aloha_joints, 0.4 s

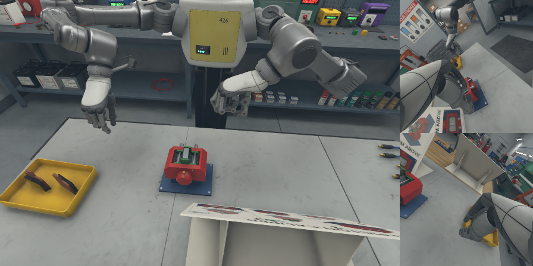R joints 75 75 -64 105 -111 67 -128, 638 -272 1046, 0 0 -100, 100 -1 0, 8, tips 16 33 135, 16 68 136, 7 47 80, -11 43 71. L joints 62 48 -32 112 97 -80 -15, 600 88 1105, 3 -8 -100, -8 99 -8, 12, tips 16 -31 122, 18 -72 123, 7 -47 80, -11 -43 71. Torso joints 720. Camera 1058 64 1463, -71 -9 -69, -14 99 1
[1.084, 0.835, -0.557, 1.946, 1.686, -1.404, -0.262, 0.12, 0.016, -0.031, 0.122, 0.018, -0.072, 0.123, 0.007, -0.047, 0.080, -0.011, -0.043, 0.071, 1.301, 1.311, -1.121, 1.831, -1.943, 1.171, -2.226, 0.08, 0.016, 0.033, 0.135, 0.016, 0.068, 0.136, 0.007, 0.047, 0.080, -0.011, 0.043, 0.071, 0.720]

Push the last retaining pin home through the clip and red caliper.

[1.104, 0.900, -0.540, 1.944, 1.760, -1.488, -0.265, 0.12, 0.017, -0.031, 0.122, 0.018, -0.071, 0.123, 0.007, -0.047, 0.080, -0.011, -0.043, 0.071, 1.301, 1.310, -1.121, 1.829, -1.943, 1.171, -2.227, 0.08, 0.016, 0.033, 0.135, 0.016, 0.068, 0.136, 0.007, 0.047, 0.079, -0.011, 0.043, 0.071, 0.720]
